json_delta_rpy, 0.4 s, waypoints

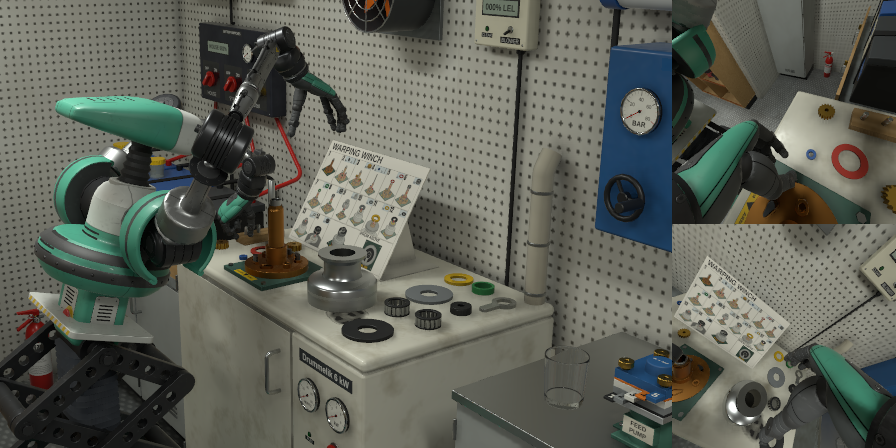R 455 -201 1209, 0 0 -100, 100 0 0, 96, tips 15 -12 123, 21 106 124, 4 106 125, -13 107 122, -28 104 102. L 430 89 896, 38 11 -92, 73 -65 22, 11, tips 15 -29 124, 16 -65 125, 6 -43 74, -10 -40 66, -22 -39 59. Base. Camera -666 -1873 1595, 55 78 -29, 82 -58 0

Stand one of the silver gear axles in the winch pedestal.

{"right": {"position": {"x": 0.1, "y": 0.1, "z": 0.2}}, "left": {"position": {"x": 18.1, "y": 32.3, "z": 4.9}, "rotation": {"roll": -5.4, "pitch": 0.6, "yaw": 29.8}, "grip": 0.12, "thumb": {"thumb_x": 0.1, "thumb_y": 0.3, "thumb_z": 0.1}, "index": {"index_x": -0.1, "index_y": -0.4, "index_z": 0.1}, "middle": {"middle_x": 0.4, "middle_y": 0.5, "middle_z": -0.5}, "ring": {"ring_x": -0.1, "ring_y": 0.5, "ring_z": 0.2}, "little": {"little_x": 0.3, "little_y": 0.1, "little_z": -0.6}}, "base": {"forward": -0.1, "left": 0.0, "turn_left": 0.0}}
